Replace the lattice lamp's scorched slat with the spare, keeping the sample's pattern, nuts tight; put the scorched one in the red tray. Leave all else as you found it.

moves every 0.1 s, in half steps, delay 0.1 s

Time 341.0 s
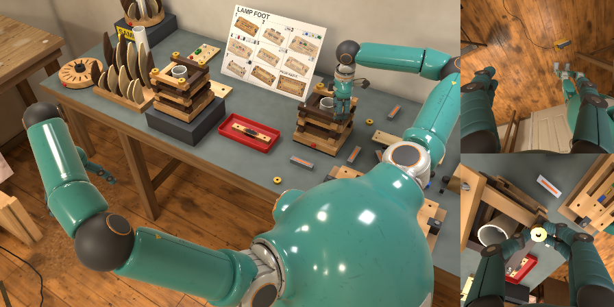C547 R579727509500600500495500400017t500483644i512517646m488516646e645668475 L402685398500600501585500553126t500575645i512426647m488426647e443638335

R500498498502614500500
R500500498502614500500
R500500498500614500500
R500498498500614500500
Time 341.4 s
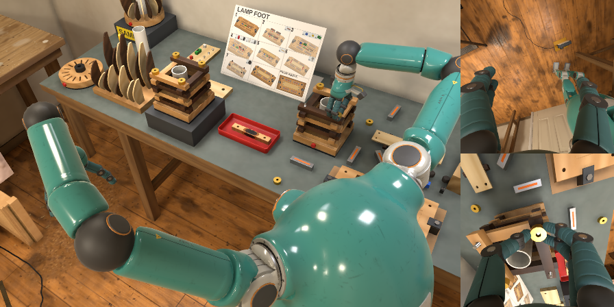C547 R579727509500600500422500438016t500483645i512517646m488516646e645667475 L402685398500600501585500553126t500575645i512426647m488426647e443638335

R500498500500614498500e500492500
R498500500500612498500
R498500500500612500500
R498500500502614500500t500513495
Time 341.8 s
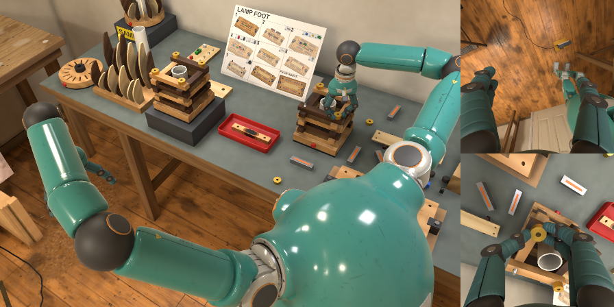C547 R579727509500600500402500517017t500483645i512516646m488516646e645666475 L402685398500600501585500553126t500575645i512426647m488426647e443637335

R498498500502614498500i500491497m500491497
R498498500500614498500t500514495
R498500500500614500500t500516493i500489496m500490496e500494500
R498500500502614500500t500518493i500488496m500489496
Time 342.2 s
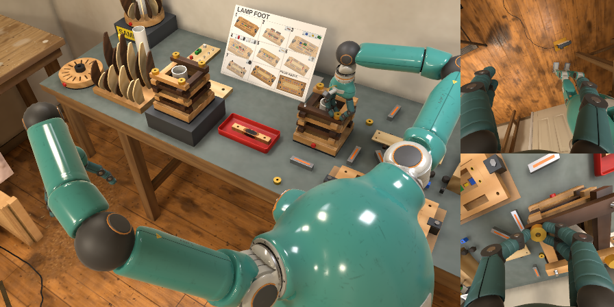C547 R579727509501600500448500585016t500483645i512516646m488516646e645666475 L402685398500600501585500553126t500575645i512426647m488426647e443637335

R498498500502614500500t500518492
R498500502500614500500
R498500502500614500500i500487495m500488495
R500498502500614498500e498494502
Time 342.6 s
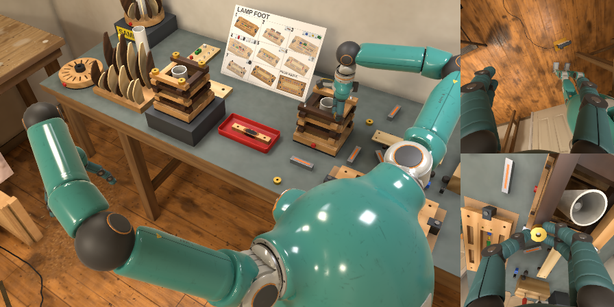C547 R578727508500600500529500596016t500483645i512516646m488516646e645666475 L402685398500600501585500553126t500575645i512426647m488426647e443637335

R500500502500612498500
R500500502500614500500t500515493i500489496m500490496
R500500502502614500500t500517493i500488496m500488496
R500500502500612498500t500513495i500490497m500491497
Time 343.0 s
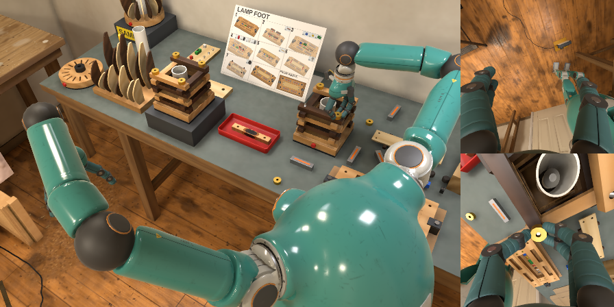C547 R578727509500600500591500541016t500483645i512516646m488516646e645665475 L402685398500600501585500553126t500575645i512426647m488426647e443637335

R500498502500582498500t500506498i500496499m500496499e496492500 Le500502500
R500500500500538500500t500499500i500500499m500500499
R500500500t500498500i500501500m500501500
R502500500500502500500t500497500i500502500m500503500
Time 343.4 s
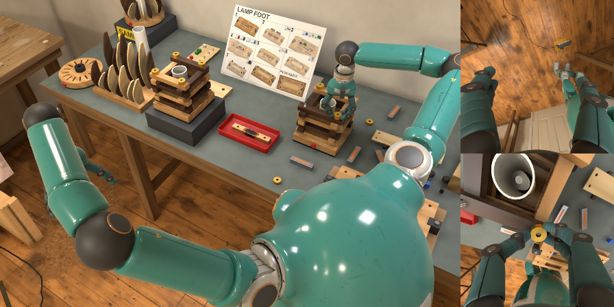C547 R578727509500600500599500484018t500482645i512517646m488517646e644664475 L402686398500600501585500553126t500575645i512426647m488426647e443637336

R500500500t500497500i500504500m500504500
hold
Rt500498500
R500500500500496500500t500498500i500502500m500502500
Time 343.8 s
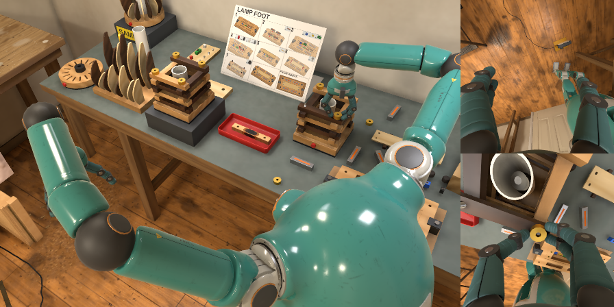C547 R578727509500600500599500483025t500479645i512521646m488520646e644664475 L402685398500600501585500553126t500575645i512426647m488426647e443637335

R500498500500488500500
R500498500500458500500t500498500
R500498498500418502500
R500498498500394502500
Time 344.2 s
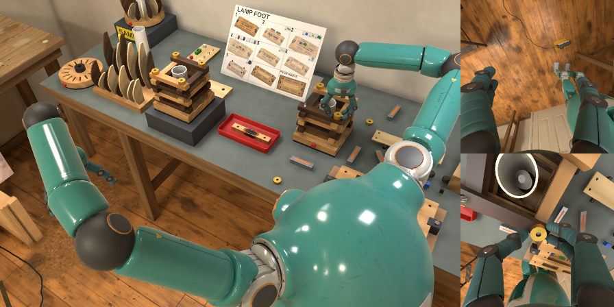C547 R578727509500600500600500498029t500477645i512522646m488522646e644664475 L402685398500600501585500553126t500575645i512426647m488426647e443637335

R502498500500390500500
R502500498500388500500
R500498498498386500500e500500502
R502498498498388500500
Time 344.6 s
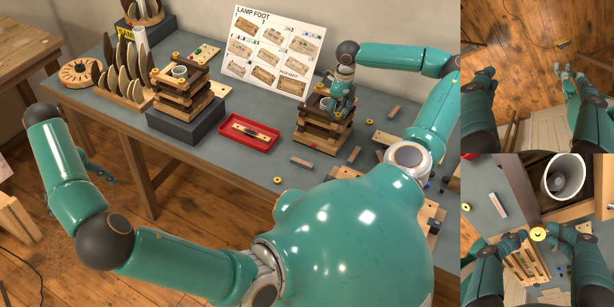C547 R578727509500600501571500571030t500476645i512522646m488522646e645666475 L402685398500600501585500553126t500575645i512426647m488426647e443637335

R500500500500388502500
R502502500500388502500
R502500500500388500500e500496498 Le502500500
R502498500500390500500
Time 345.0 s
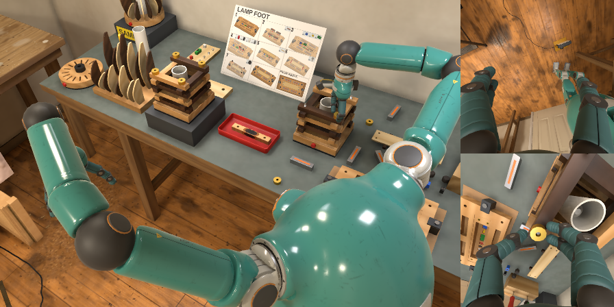C547 R579727508500600500495500600030t500476645i512522646m488522646e645666475 L402685398500600501585500553126t500575645i512426647m488426647e443637336

R500498500500388500500
R502498502500388500500
R500502502498388500500
R500502502498388500500
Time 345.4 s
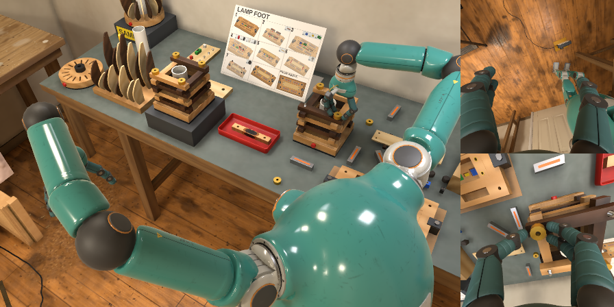C547 R579726509500600501423500564030t500476645i512522646m488522646e645666474 L402685398500600501585500553126t500575645i512426647m488426647e443637336

R500500500500388500500e500500500
R500498500500388502500 Le496506498
R500498502498386502500e500500498
R500502502498388500500
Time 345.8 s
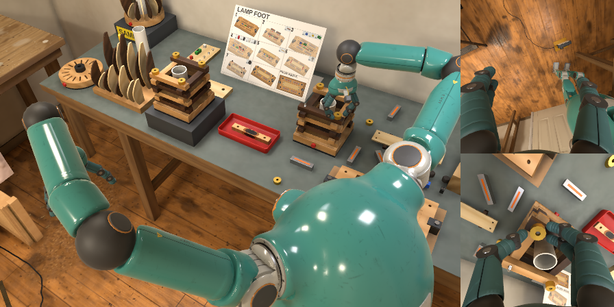C547 R579726509500600501401500485030t500476645i512522646m488522646e645666475 L402685398500600501585500553126t500575645i512426647m488426647e443637335

R498496502500388500500
R500502500500388500500
R500500502500388502500e500500502
R500500500500388502500
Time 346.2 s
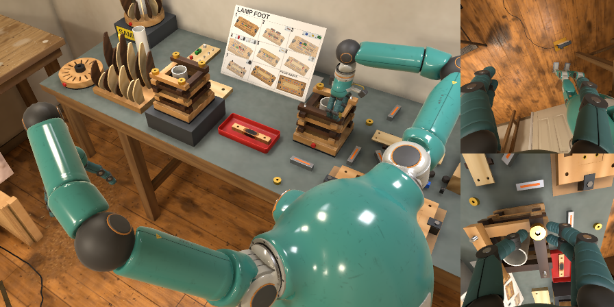C547 R579726509500600500445500417030t500476645i512522646m488522646e645667475 L402685398500600501585500553126t500575645i512426647m488426647e443637335

R498502500500388500500
R498504500500388500500
R498502500500388500500t500501500i500499500e500498502
R500500500500416500500t500509500i500491500m500491500
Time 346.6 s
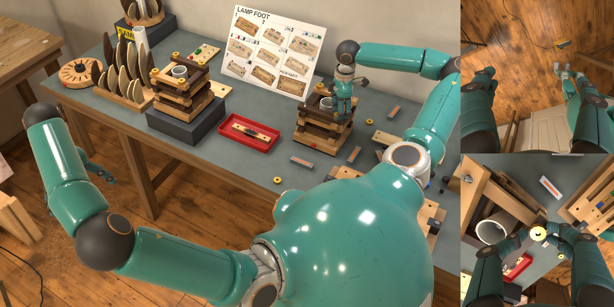C547 R578727509500600500525500403030t500476645i512522646m488522646e645668475 L402685398500600501585500553126t500575645i512426647m488426647e443637335

R500500500500456500500t500511500i500489500m500489500
Rt500508500i500493500m500493500
R500502500500502500500t500503498i500497498m500499499
R500502500500538500500t500509495i500493496m500494497
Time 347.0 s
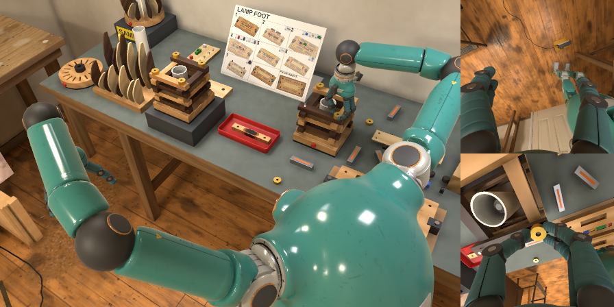C547 R578727509500600500561500421018t500482646i512517647m488517647e645667475 L402685398500600501585500553126t500575645i512426647m488426647e443637335

R500502500500580500500t500516492i500488494m500489495
R500500500500604500500t500515493
R502500500500612500500t500516494i500487496m500488496
R502500500500614500500e502492500
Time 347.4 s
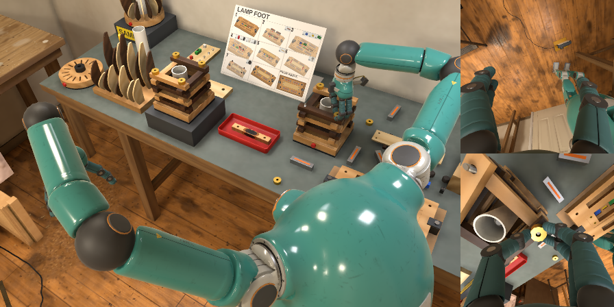C547 R578727509500600500516500401016t500483644i512516646m488516646e645668475 L402685398500600501585500553126t500575645i512426647m488426647e443637336

R500498500500614498500t500517493
R500500498500614498500i500486495m500487496
R500500498502614500500
R500500498502614500500
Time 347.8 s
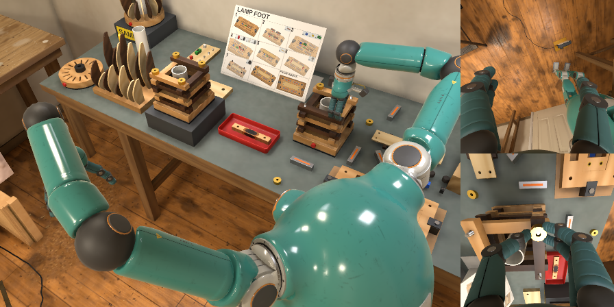C547 R579727509500600500436500423016t500483645i512516646m488516646e645667475 L402685398500600501585500553126t500575645i512426647m488426647e443637335

R500500498500612500500
R500500500500612498500e500492502
R498500500500614498500
R498500500500614500500
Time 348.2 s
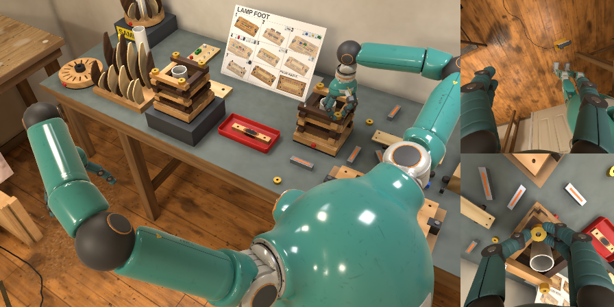C547 R579727509500600500400500496016t500483645i512516646m488516646e645666475 L402685398500600501585500553126t500575645i512426647m488426647e443637335

R500500500500614500500
R498500500500614498500
R498500500500614498500
R498500500502614500500e498492498 Le500502500
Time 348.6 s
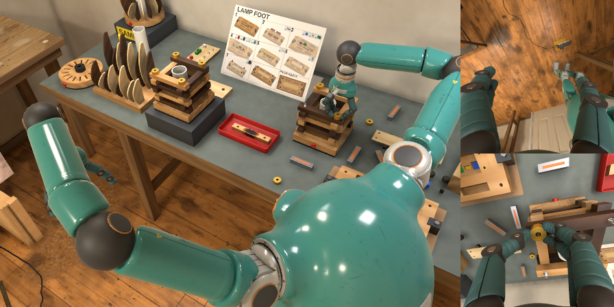C547 R579727509500600500431500573016t500483645i512516646m488515646e645666475 L402685398500600501585500553126t500575645i512426647m488426647e443637336

R498500500502614500500
R498500500500614498500
R500500502500614498500
R500500502500614500500
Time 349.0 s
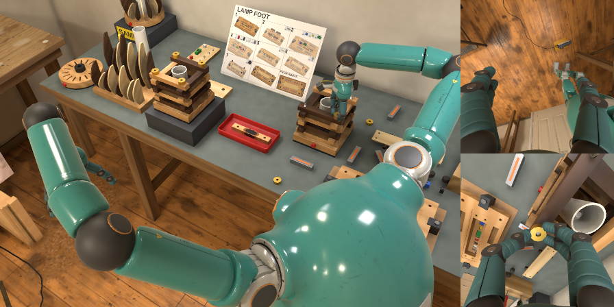C547 R578727508500600500508500600016t500483645i512516646m488515646e645665475 L402685398500600501585500553126t500575645i512426647m488426647e443637336

R500500502500614500500
R500500502500614500500
R500500502500614498500e498494500
R500500502502614498500 Le496504500
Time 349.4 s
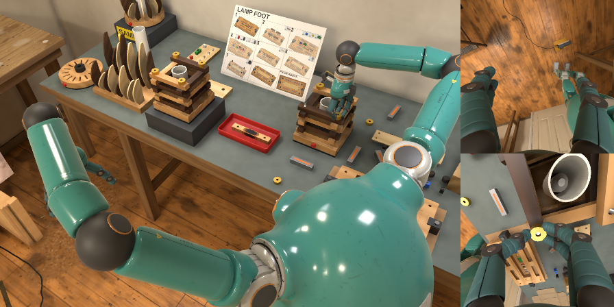C547 R578727509500600500580500559016t500483645i512515646m488515646e645666475 L402685398500600501585500553126t500575645i512426647m488426647e443637336

R500500502502612498500t500516493i500489495m500489495e498496498
R500500500500582500500t500507497i500495498m500495498
R500500500500538500500t500499500i500501500m500501500
R500500500500510500500t500498500i500501500m500501500
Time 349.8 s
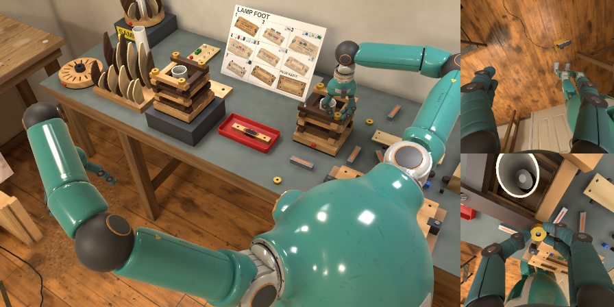C547 R578727509500600500599500488016t500483645i512516646m488516646e644665475 L402685398500600501585500553126t500575645i512426647m488426647e443638335

R500500500500502500500t500497500i500502500m500502500
Rt500497500i500504500m500503500
Rt500496500i500505500m500505500
Ri500505500m500505500
